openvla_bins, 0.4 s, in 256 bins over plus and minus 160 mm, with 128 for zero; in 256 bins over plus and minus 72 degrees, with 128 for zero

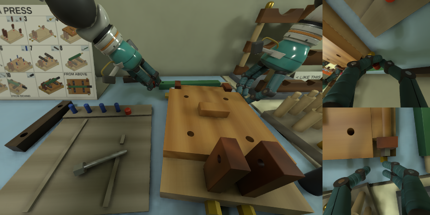R 267 -40 338, -26 72 64, 11 -64 76, 27, tips 0 -22 146, 12 22 146, -12 22 146. L -32 -73 356, 52 46 72, -70 -24 67, 1, tips 0 14 144, 12 5 141, -12 -13 147. Base. Head 0 40. Camera 244, 0 -77 -64

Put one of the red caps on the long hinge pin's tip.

128 128 128 128 128 128 55 128 128 128 128 128 128 128 128 128 135 124 135 148 161 182 0 128 128 128 128 128 128 128 128 128 128 128 128 128 128
